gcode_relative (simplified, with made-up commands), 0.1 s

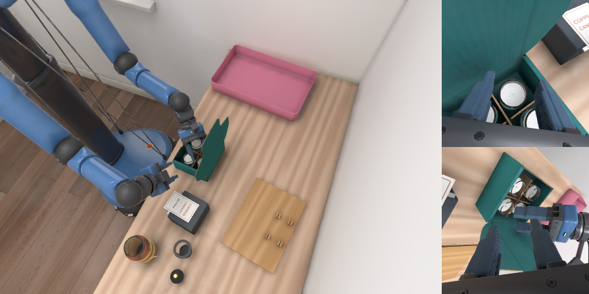R 592 -163 202, 5 68 -73, -68 56 48, 40. L 635 -31 115, 52 -47 -71, -70 -71 -4, 54. Base. Camera 960 -420 1123, -23 40 -89, 91 40 -6

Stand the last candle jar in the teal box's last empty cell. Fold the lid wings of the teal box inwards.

T1 G91 G1 X16.6 Y-1.0 Z5.3 A-0.6 B-5.6 C6.8 S39.8
T2 G91 G1 X-4.5 Y8.2 Z11.4 A5.0 B-2.9 C-7.9 S40.9
